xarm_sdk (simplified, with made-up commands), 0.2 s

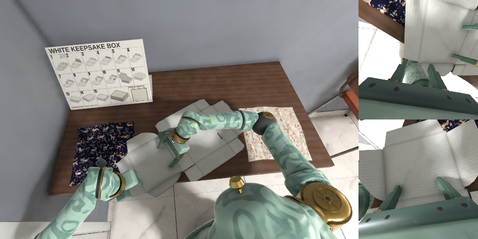R 527 42 18, -5 58 -81, 100 9 0, 89. L 453 201 90, 4 -19 -98, -2 -98 19, 51. Base. Camera 270 90 764, 45 -21 -87, -46 -89 -2
right.set_servo_cartesian([527.3, 42.5, 18.2, 180.0, -35.6, 95.4])
right.set_gripper_position(690)
left.set_servo_cartesian([453.2, 201.1, 90.1, 169.0, -2.6, -0.6])
left.set_gripper_position(390)
base.move(0.0, 0.0, 0.0)

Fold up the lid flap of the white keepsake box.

right.set_servo_cartesian([527.4, 42.4, 6.7, 180.6, -34.9, 94.7])
right.set_gripper_position(691)
left.set_servo_cartesian([456.1, 209.2, 81.6, 168.6, -1.0, 3.9])
base.move(-0.1, 0.0, 0.0)
